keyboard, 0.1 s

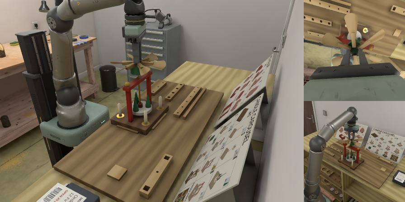R -54 256 789, 1 100 2, -18 2 -98, 25. Base. Camera 1381, -1 48 88, 100 1 0

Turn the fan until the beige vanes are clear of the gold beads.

> a1 s1 e4
